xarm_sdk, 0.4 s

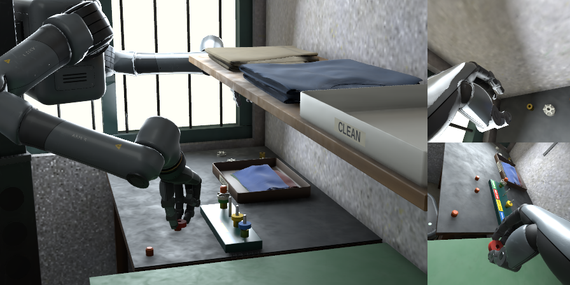R 140 -459 136, 0 -2 -100, 81 58 -1, 19, tips 17 28 123, 25 62 124, 6 64 124, -14 43 56. L 744 202 212, 13 2 -99, -98 -15 -13, 35, tips 17 -21 124, 26 -73 125, 6 -72 125, -13 -40 66. Base. Camera -443 -1588 633, 49 83 -26, 86 -51 -1
right.set_servo_cartesian([140.0, -458.6, 136.1, -179.3, 1.1, 125.8])
right.set_gripper_position(164)
right.move_thumb(17.2, 28.0, 123.0)
right.move_index(24.9, 62.0, 124.4)
right.move_middle(5.6, 64.1, 124.3)
right.move_ring(-13.6, 42.9, 56.4)
left.set_servo_cartesian([743.8, 202.2, 212.1, -172.6, 0.1, -81.3])
left.set_gripper_position(313)
left.move_thumb(17.0, -20.7, 123.5)
left.move_index(25.9, -72.6, 124.8)
left.move_middle(5.6, -72.4, 124.7)
left.move_ring(-13.1, -40.2, 66.4)
base.move(0.0, 0.0, 0.0)

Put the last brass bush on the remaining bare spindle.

right.set_servo_cartesian([140.0, -458.5, 136.6, -179.3, 1.1, 125.8])
right.set_gripper_position(35)
right.move_thumb(18.2, 47.0, 118.0)
right.move_index(23.8, 52.6, 121.3)
right.move_middle(5.6, 54.3, 120.3)
right.move_ring(-13.5, 43.0, 56.3)
left.set_servo_cartesian([744.0, 202.0, 177.4, -172.6, 0.1, -81.3])
left.set_gripper_position(314)
left.move_thumb(17.0, -21.3, 123.5)
left.move_index(25.9, -72.7, 125.0)
left.move_middle(5.6, -72.6, 124.7)
left.move_ring(-13.1, -40.2, 66.3)
